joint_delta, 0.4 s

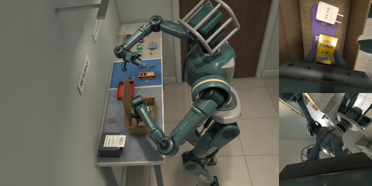R joints 98 39 -110 82 -2 100 22, 368 -113 280, -80 59 -12, -28 -54 -79, 38. L joints 53 35 -64 107 -112 92 -37, 410 99 32, -3 -17 -99, -98 19 0, 54. Torso joints 393. Base. Camera 228 1121 1285, 12 -70 -70, -99 -4 -13

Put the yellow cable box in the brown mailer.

R507502484489520484527500 L500500500500500500500514 B500500500
